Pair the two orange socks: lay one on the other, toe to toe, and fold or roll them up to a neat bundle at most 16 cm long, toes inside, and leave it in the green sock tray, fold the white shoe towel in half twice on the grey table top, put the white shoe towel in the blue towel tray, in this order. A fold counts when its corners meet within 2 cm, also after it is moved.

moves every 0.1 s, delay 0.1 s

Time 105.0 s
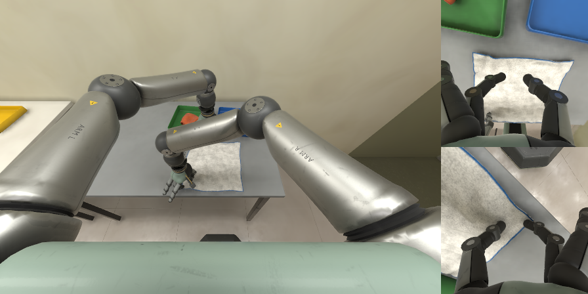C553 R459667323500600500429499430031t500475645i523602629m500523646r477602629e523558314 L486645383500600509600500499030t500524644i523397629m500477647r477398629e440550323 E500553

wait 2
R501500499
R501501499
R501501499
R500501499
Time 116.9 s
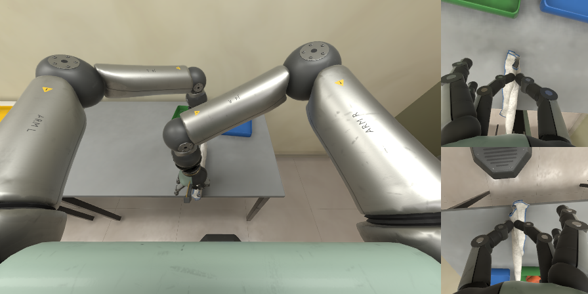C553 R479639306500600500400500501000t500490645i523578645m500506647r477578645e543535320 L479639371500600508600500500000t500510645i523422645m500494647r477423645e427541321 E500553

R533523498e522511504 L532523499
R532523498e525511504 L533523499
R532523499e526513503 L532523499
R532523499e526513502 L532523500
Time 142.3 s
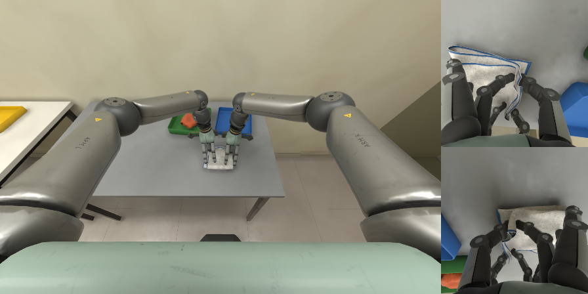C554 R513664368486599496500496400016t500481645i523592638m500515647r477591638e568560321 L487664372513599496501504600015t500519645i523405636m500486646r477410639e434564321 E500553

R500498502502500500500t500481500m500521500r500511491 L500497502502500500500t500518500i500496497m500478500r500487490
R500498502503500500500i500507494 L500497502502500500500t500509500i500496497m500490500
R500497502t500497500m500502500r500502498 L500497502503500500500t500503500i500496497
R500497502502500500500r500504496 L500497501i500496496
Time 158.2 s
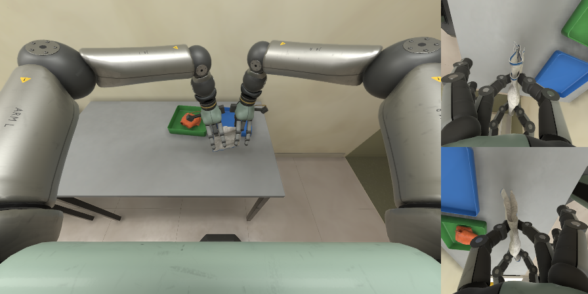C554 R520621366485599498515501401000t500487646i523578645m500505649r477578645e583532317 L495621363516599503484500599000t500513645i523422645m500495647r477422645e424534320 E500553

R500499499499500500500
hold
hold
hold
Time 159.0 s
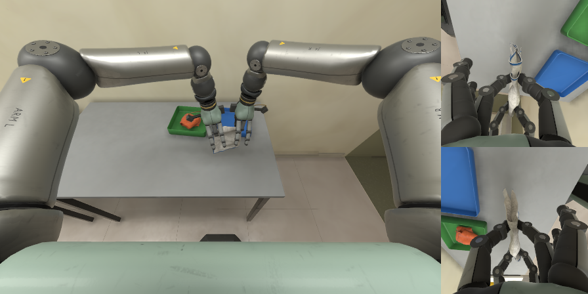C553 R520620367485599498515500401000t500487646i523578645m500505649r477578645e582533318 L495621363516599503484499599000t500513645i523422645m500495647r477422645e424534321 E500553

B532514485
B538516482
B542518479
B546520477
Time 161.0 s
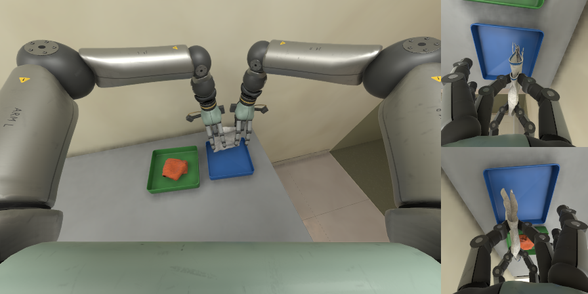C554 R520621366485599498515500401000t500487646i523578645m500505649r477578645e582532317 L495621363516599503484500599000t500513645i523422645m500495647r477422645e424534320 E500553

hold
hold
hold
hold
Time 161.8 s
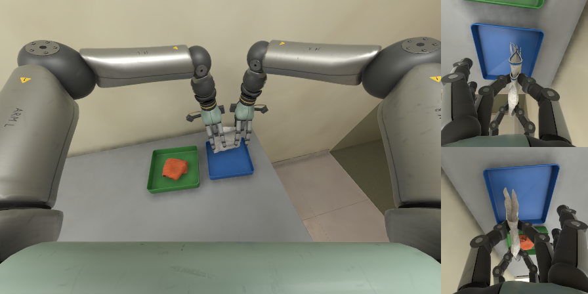C553 R520621367485599498515500401000t500487646i523578645m500505649r477578645e582532317 L495621363516599503484500599000t500513645i523422645m500495647r477422645e424534320 E500553

hold
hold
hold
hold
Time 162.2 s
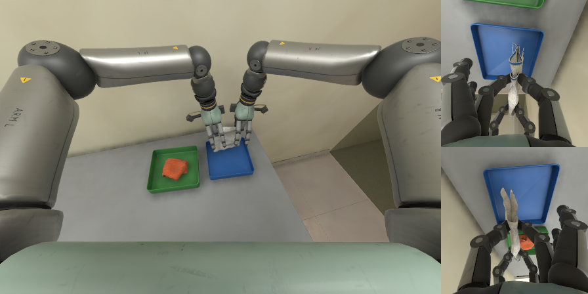C554 R520621366485599498515500401000t500487646i523578645m500505649r477578645e582532317 L495621363516599503484500599000t500513645i523422645m500495647r477422645e424534320 E500553

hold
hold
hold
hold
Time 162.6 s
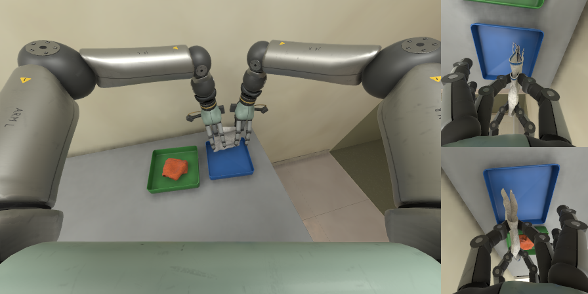C554 R520621367485599498515500401000t500487646i523578645m500505649r477578645e582532317 L495621363516599503484500599000t500513645i523422645m500495647r477422645e424534320 E500553

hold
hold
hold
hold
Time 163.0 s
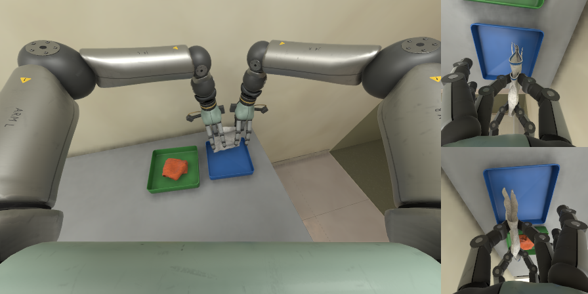C554 R520621367485599498515500401000t500487646i523578645m500505649r477578645e582532317 L495621363516599503484500599000t500513645i523422645m500495647r477422645e424534320 E500553

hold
R501501503 L501501503
R502504509 L502504509
R503510517 L504509517
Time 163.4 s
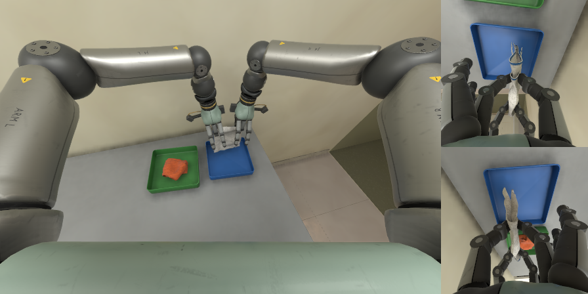C553 R520621368485599498515500401000t500487646i523578645m500505649r477578645e581533318 L495622364516599503484500599000t500513645i523422645m500495647r477422645e426535320 E500553

R504514522 L506513523500501500500
R504518523 L506518523
R503522519 L505521519
R502524508 L503523508500500500500
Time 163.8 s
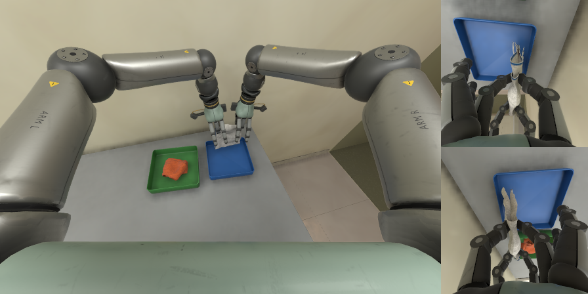C554 R522628377485599497515500401000t500487646i523578645m500505649r477578645e573538320 L497629374516599502485500599000t500513645i523422645m500495647r477422645e435540322 E500553

R501524497499500500500 L501524497499500500500
R502523485497500500500 L502523485498500500500
R503521475496501499500 L503521476496500499500
R505522470494501499500 L504522470494500499500
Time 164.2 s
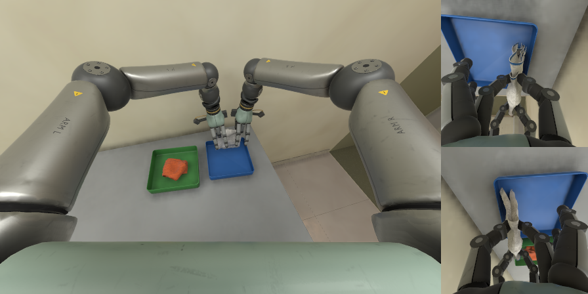C554 R523639375485599494515496401000t500487646i523578645m500505649r477578645e575544320 L499639371516599499485503599000t500513645i523422645m500495648r477422645e436546322 E500553

R505524469493500499500 L504524469493500499500
R504527470492500499500 L504527470492500499500
R504527474492500499500 L503528474492500498500
R503526479493500499500 L503525479493500499500
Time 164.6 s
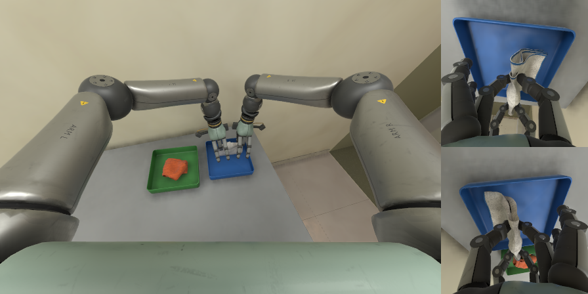C553 R525650363486598484514486402000t500487646i523578645m500505649r477578645e577551320 L500650359517598489485514598000t500513645i523422645m500495648r477422645e434554322 E500553

R502522484495500499500 L502521484495500499500
R501514489 L501514489
R500507493 L499508493499500500500
R500502497500500500500 L500503496
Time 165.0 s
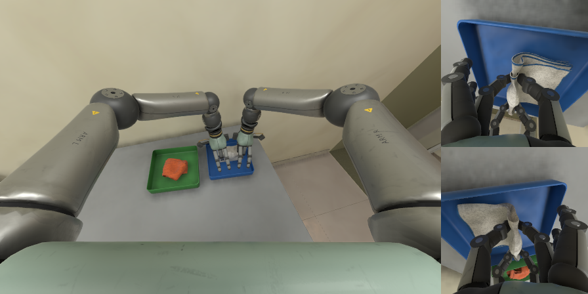C554 R526659356487597478514480403000t500487646i523578645m500505649r477578645e577555320 L501659353518597482486520597000t500513645i523422645m500495648r477422645e435559322 E500553

hold
hold
hold
hold
hold
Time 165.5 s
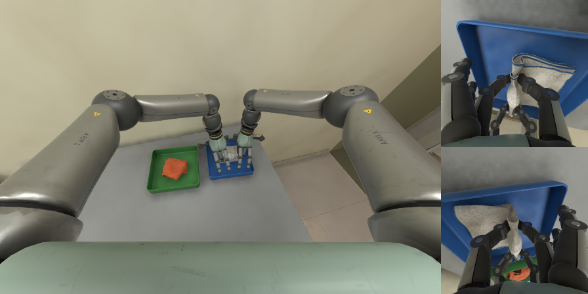C554 R526659356487597478514479403000t500487646i523578645m500505649r477578645e576556320 L501660353518597482486521597000t500513645i523422645m500495648r477422645e436559322 E500553

L499498499
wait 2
L500499499
hold
R500499498t500515493 Lt500486494m500522488
R500499496t500509495i500506497m500485491r500506497 L500499497t500492496i500493497m500513492r500494497
R500499495t500497498i500514492m500503496r500515491 L500498495t500503499i500484491m500496498r500484491
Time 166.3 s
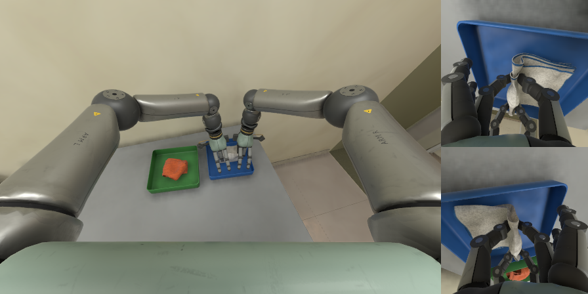C554 R526659356487597478514479403000t500488646i523578645m500505649r477578645e577555320 L501659353518597482486521597000t500513645i523422645m500495648r477422645e435559322 E500553

R500499494t500489499i500518489m500516498r500519489 L500498494t500511500i500481489m500483499r500482489
R501499494t500487500i500516489m500518499r500516489 L500499494t500513500i500483488m500482499r500483489
R501498494i500512491m500516501r500512491 L501499494i500489491m500485500r500489492
R501498494t500495500i500508494m500507500r500505496 L501499494t500505500m500493500r500493494
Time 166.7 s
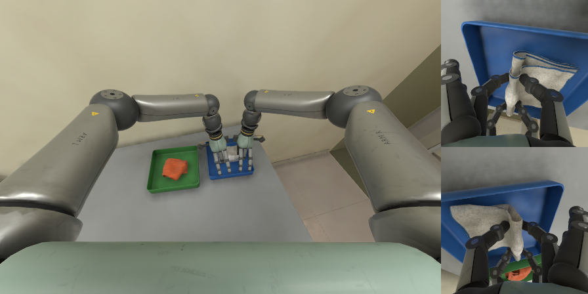C554 R526659355487597478514480403018t500480645i523595635m500516646r477597634e578555320 L501659351518597482486521597019t500520645i523404635m500483646r477404635e434559322 E500553

R501499494t500498500m500502500 L500499494i500497497m500498501
R501499494r500503497 L500499494
R500499494 L500498494r500498498
R500497495r500501499 L500497495r500498498
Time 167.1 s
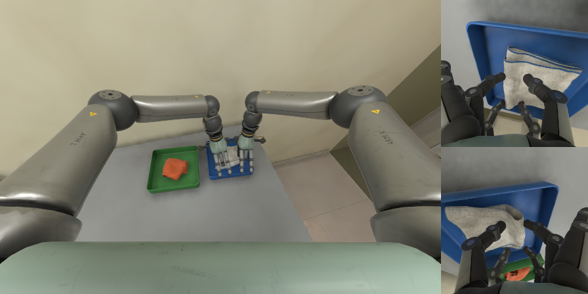C554 R526659352487597478514480403030t500475645i523602630m500523646r477602630e581555319 L502659349518597482486521597030t500525645i523398629m500477647r477401632e433559322 E500553

R500491496 L500492497
R500483498 L500484498501500500500e498488500
R500472499503500500500 L499471499503500500500
R499462499506499501500e514475496 L499462499506500501500r500497498
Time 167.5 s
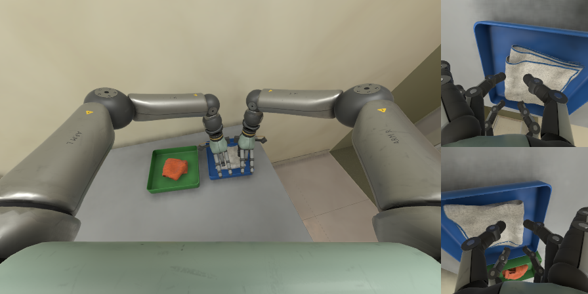C554 R526654351487597478514480403030t500475645i523602630m500523646r477603629e584551318 L502654348518597483485519597030t500525645i523398629m500477647r477402633e431554322 E500553

R500458500510499501500 L499458499510500502500
R500461500512500502500 L500461499512500502500r500496496
R500470500510500502500 L499470500510500501500r500497497
R500481500507500501500 L500481500507500501500
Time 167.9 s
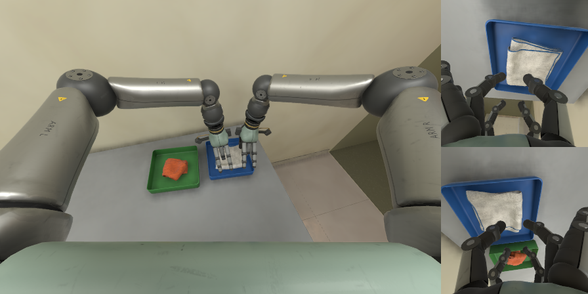C553 R526639352486599491515493401030t500475645i523602630m500523646r477603629e592543315 L502639349516599496485506599030t500525645i523398629m500477647r477400631e426546322 E500553

R499491500 L500491501
R499497500501500500500
L499500499500500500500
hold
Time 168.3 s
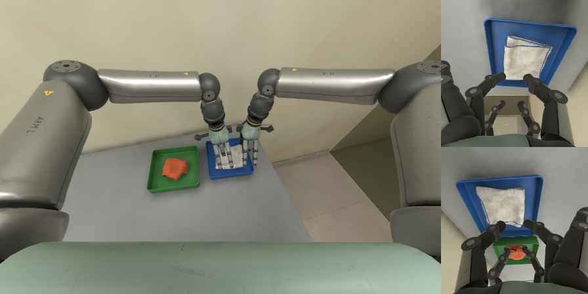C554 R526634353485599497515500401030t500475645i523602630m500523646r477603629e595540314 L502634349516599502485500599030t500525645i523398629m500477647r477398629e425543321 E500553

hold
hold
hold
hold
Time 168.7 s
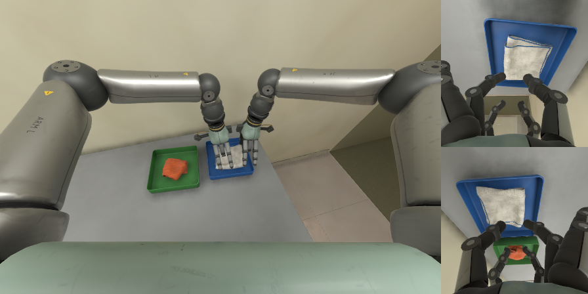C553 R526634353485599497515500401030t500475645i523602630m500523646r477603629e595540314 L502634349515599502485500599030t500525645i523398629m500477647r477398629e425543321 E500553

hold
hold
hold
hold
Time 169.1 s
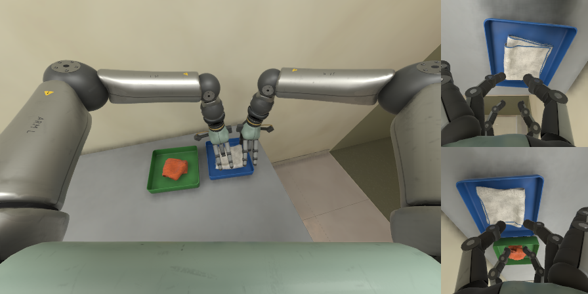C553 R526634353485599497515500401030t500475645i523602630m500523646r477603629e595540314 L502634349515599502485500599030t500525645i523398629m500477647r477398629e425543321 E500553

hold
hold
hold
hold
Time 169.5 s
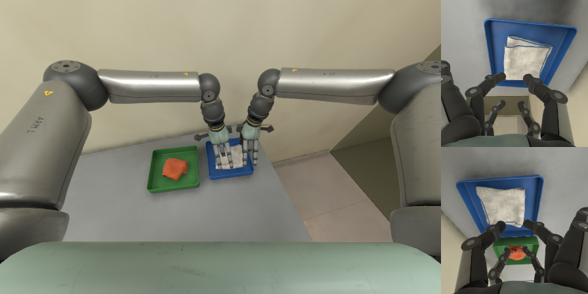C553 R526634353485599497515500401030t500475645i523602630m500523646r477603629e595540314 L502634349515599502485500599030t500525645i523398629m500477647r477398629e425543321 E500553

done
